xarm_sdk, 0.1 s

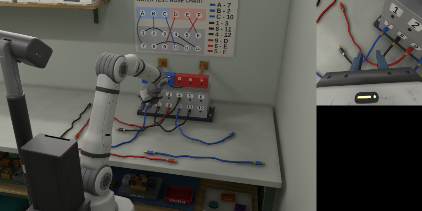R 623 8 970, 33 42 -85, 79 -61 0, 36. Base. Camera -847 -580 1739, 85 30 -44, 33 -94 -1
arm.set_servo_cartesian([622.8, 8.5, 969.6, 180.0, -32.0, 52.1])
arm.set_gripper_position(275)
base.move(0.0, 0.0, 0.0)

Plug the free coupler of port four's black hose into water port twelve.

arm.set_servo_cartesian([592.4, 49.5, 947.4, 180.0, -32.0, 66.6])
base.move(0.2, 0.0, 0.0)
